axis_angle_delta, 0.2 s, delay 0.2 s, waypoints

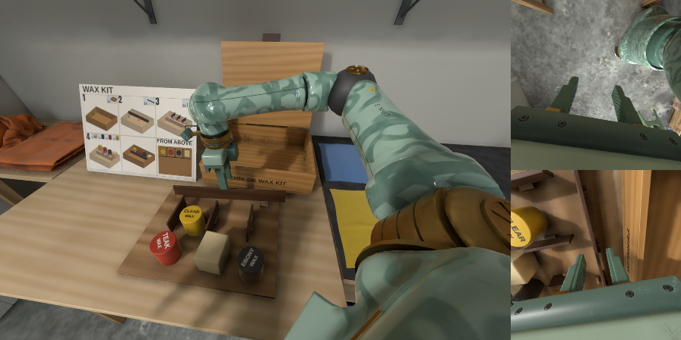R 509 -269 88, -5 -3 -100, 61 -79 0, 33. L 378 240 238, -1 0 -100, -94 -34 0, 54. Base. Head -46 40. Camera 192 -61 436, 53 -55 -64, -72 -70 0

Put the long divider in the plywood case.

right position: -0.1 0.0 -0.7; rotation: 0.48 -0.87 -0.13 0.3
left position: 0.0 -0.1 0.0; rotation: 0.36 -0.44 0.82 0.4
base: 0.0 0.0 0.0
head: -0.1 0.2
